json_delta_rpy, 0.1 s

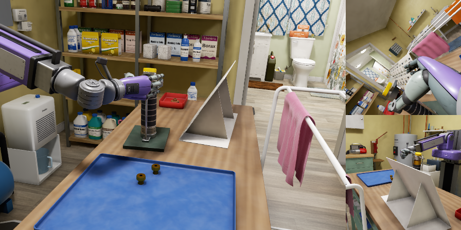R 635 124 272, -8 100 0, 100 8 0, 93, tips 15 -10 122, 21 103 119, 4 101 124, -13 100 122, -28 95 102. Base. Camera 908 -838 503, -17 92 -34, 98 19 5

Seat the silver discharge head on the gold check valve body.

{"arm": {"position": {"x": 0.1, "y": 1.7, "z": -0.4}, "index": {"index_x": 0.6, "index_y": -1.5, "index_z": 0.1}, "middle": {"middle_x": 0.1, "middle_y": -3.0, "middle_z": -0.4}, "little": {"little_x": -0.7, "little_y": -0.9, "little_z": 0.6}}}
